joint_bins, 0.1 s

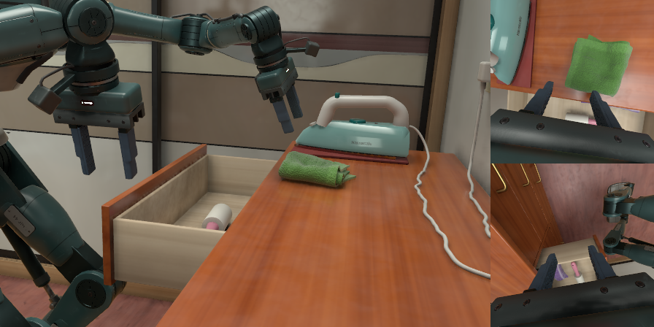R joints 50 58 -47 118 -95 93 -39, 396 -220 811, 0 26 -96, -100 0 -1, 55. L joints 80 32 -79 83 57 -94 -141, 595 207 833, 33 25 -91, -11 -95 -30, 65. Torso joints 266. Base. Camera 738 -847 993, -22 95 -24, 97 23 4

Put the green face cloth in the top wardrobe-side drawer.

128 129 128 128 129 128 127 127 130 112 123 113 122 128 125 150 128 128 128 128
